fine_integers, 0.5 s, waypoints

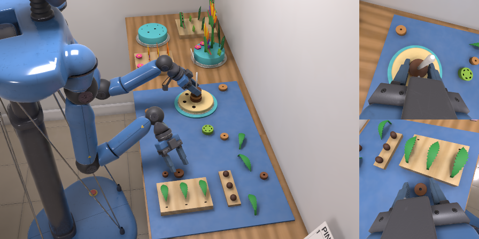R 381 -356 889, 18 -64 -74, -96 -27 0, 53. L 641 21 921, 65 -17 -74, -25 -97 1, 48. Base. Camera -82 -1389 2193, 30 67 -68, 91 -41 0
38150,-35565,88874,20605,-15654,7904,5311,64125,2073,92103,28231,-3564,10860,4830,0,0,0

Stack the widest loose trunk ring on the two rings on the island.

38156,-35563,88870,20604,-15653,7904,5310,64143,2079,90900,28232,-3434,10940,6330,8,1,1
